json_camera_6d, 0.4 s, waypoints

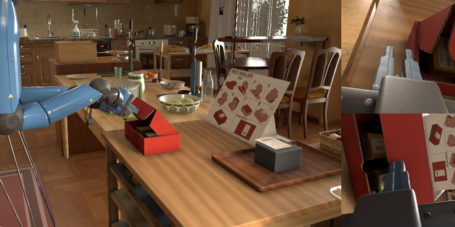R -143 -14 1446, 46 32 83, 54 -84 2, 0. L -207 -10 1615, 82 31 48, 43 23 -87, 16. Base. Camera 1310, 1 -96 -27
{"right": {"position": [-0.143, -0.014, 1.446], "rotation": [-0.704, -0.443, 0.556, 0.545, -0.838, 0.021], "gripper": 0.000}, "left": {"position": [-0.207, -0.010, 1.615], "rotation": [0.380, -0.923, -0.054, 0.431, 0.228, -0.873], "gripper": 0.016}, "base": [0.000, 0.000, 0.000]}

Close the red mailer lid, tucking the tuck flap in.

{"right": {"position": [-0.143, -0.014, 1.446], "rotation": [-0.703, -0.443, 0.557, 0.545, -0.838, 0.022], "gripper": 0.000}, "left": {"position": [-0.172, -0.049, 1.631], "rotation": [0.673, -0.727, 0.137, 0.430, 0.233, -0.872], "gripper": 0.016}, "base": [0.000, 0.000, 0.000]}
